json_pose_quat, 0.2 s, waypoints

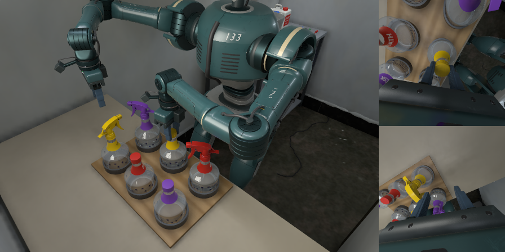R 436 -251 252, 0 0 -100, -25 -97 0, 59. L 319 -11 161, 0 0 -100, -98 -18 0, 32. Base. Camera 730 486 748, -53 -54 -65, -70 71 -1
{"right": {"position": [0.436, -0.251, 0.252], "rotation": [0.001, 0.992, -0.128, 0.001], "gripper": 0.059}, "left": {"position": [0.319, -0.011, 0.161], "rotation": [0.001, 0.768, -0.641, -0.002], "gripper": 0.032}, "base": [0.000, 0.000, 0.000]}

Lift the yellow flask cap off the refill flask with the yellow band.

{"right": {"position": [0.437, -0.251, 0.251]}, "left": {"position": [0.320, -0.011, 0.157], "rotation": [0.001, 0.900, -0.436, -0.002], "gripper": 0.000}}
